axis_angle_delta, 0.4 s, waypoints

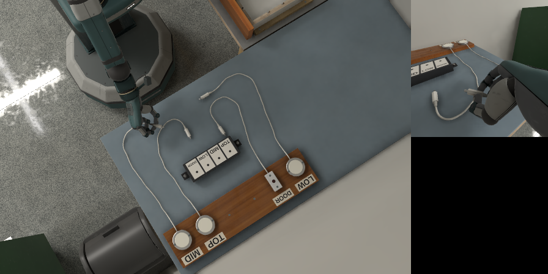R 592 -55 30, 55 43 -72, 61 -80 -1, 1, tips 18 36 106, 18 58 107, 6 45 63. Camera 898 -62 1394, -13 9 -99, 55 83 0

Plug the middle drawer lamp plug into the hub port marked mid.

position: 2.7 1.4 3.7; rotation: -0.77 0.05 0.64 21.4; gripper: 0.0; thumb: 0.1 1.2 -0.7; index: 0.2 -1.0 -0.6; middle: 0.0 -0.1 0.0
